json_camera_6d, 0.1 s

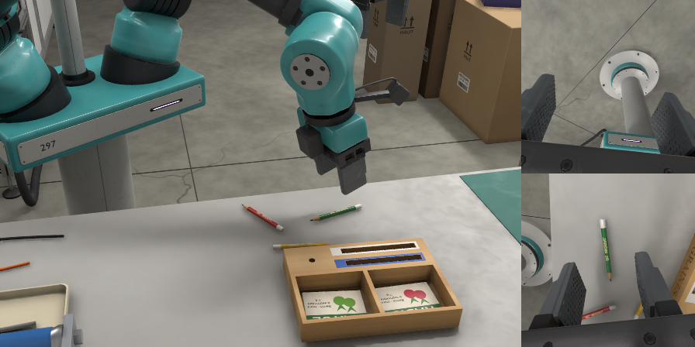R 114 -3 878, 22 77 60, 48 45 -75, 51. L 208 -268 1094, 0 85 53, -74 35 -57, 94. Camera 540, 0 -85 -53
{"right": {"position": [0.114, -0.003, 0.878], "rotation": [0.850, -0.455, 0.266, 0.479, 0.455, -0.751], "gripper": 0.051}, "left": {"position": [0.208, -0.268, 1.094], "rotation": [0.668, 0.395, -0.630, -0.744, 0.350, -0.570], "gripper": 0.094}}

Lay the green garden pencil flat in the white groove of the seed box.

{"right": {"position": [0.124, 0.011, 0.889], "rotation": [0.879, -0.429, 0.209, 0.416, 0.474, -0.776], "gripper": 0.051}, "left": {"position": [0.208, -0.268, 1.094], "rotation": [0.668, 0.395, -0.630, -0.744, 0.349, -0.570], "gripper": 0.094}}
